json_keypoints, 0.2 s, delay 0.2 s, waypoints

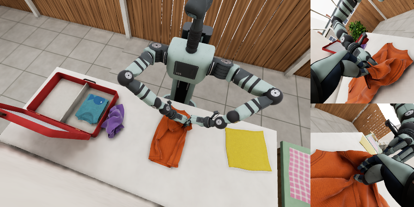R 363 82 48, -2 22 -97, -5 97 22, 15, tips 13 25 105, 18 53 105, 3 54 105, -11 54 102. L 375 120 116, 0 -35 -94, -1 94 -35, 0, tips 12 -31 106, 18 -40 105, 3 -39 106, -11 -38 102. Base. Camera 826 46 1082, -46 -16 -87, -33 94 0
{"right": {"points": [364.7, 55.6, 165.4, 363.6, 65.2, 44.5, 362.0, 99.7, 52.4], "thumb": [12.8, 25.4, 104.6], "index": [17.9, 53.2, 105.2], "middle": [3.5, 53.7, 105.1], "ring": [-10.7, 54.2, 102.2]}, "left": {"points": [374.8, 161.4, 228.3, 375.3, 129.4, 112.3, 375.4, 110.6, 119.2], "thumb": [12.3, -30.6, 105.9], "index": [17.6, -39.8, 104.7], "middle": [2.7, -39.4, 105.6], "ring": [-10.6, -38.1, 102.1]}, "base": [0.0, 0.0, 0.000]}

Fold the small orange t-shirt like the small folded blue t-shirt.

{"right": {"points": [382.8, 22.6, 197.4, 381.5, 42.7, 77.8, 379.9, 76.5, 88.8], "thumb": [13.0, 25.4, 104.5], "index": [18.0, 53.4, 105.3], "middle": [3.5, 53.9, 105.2], "ring": [-10.6, 54.0, 102.1]}, "left": {"points": [374.8, 160.2, 228.8, 375.0, 129.1, 112.5, 375.2, 110.3, 119.2], "thumb": [12.6, -38.6, 103.8], "index": [16.8, -35.9, 102.7], "middle": [3.6, -36.8, 103.8], "ring": [-10.4, -38.8, 102.2]}, "base": [0.8, 0.0, -0.001]}
